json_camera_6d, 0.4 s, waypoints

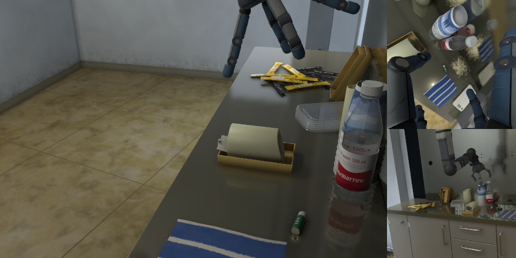R 163 -135 654, 46 87 17, -10 24 -96, 108, tips 0 -63 147, 112 0 131, 0 61 147, -112 0 131. Base. Camera 453, -2 -89 -45
{"arm": {"position": [0.163, -0.135, 0.654], "rotation": [0.881, -0.430, -0.197, -0.096, 0.245, -0.965], "gripper": 0.108, "thumb": [0.000, -0.063, 0.147], "index": [0.112, 0.000, 0.131], "middle": [0.000, 0.061, 0.147], "ring": [-0.112, 0.000, 0.131]}, "base": [0.000, 0.000, 0.000]}

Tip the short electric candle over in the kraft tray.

{"arm": {"position": [0.136, -0.121, 0.702], "rotation": [0.674, -0.512, 0.532, 0.536, -0.157, -0.830], "gripper": 0.110, "thumb": [0.000, -0.063, 0.146], "index": [0.115, 0.000, 0.129], "middle": [0.000, 0.063, 0.147], "ring": [-0.115, 0.000, 0.129]}, "base": [0.000, 0.000, 0.000]}
